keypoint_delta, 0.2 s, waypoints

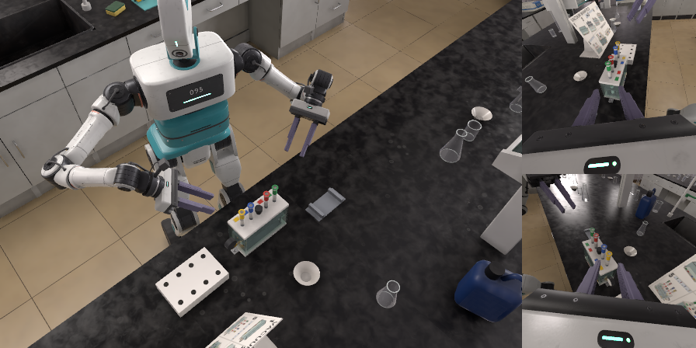R -147 1079 730, 79 60 9, 12 0 -99, 40. L 126 1113 972, -35 57 -74, -90 0 43, 46. Base. Camera 1357, 1 79 62, 100 -1 0

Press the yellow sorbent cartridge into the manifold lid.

R498497499500500501500501501 L500500500 B500500500
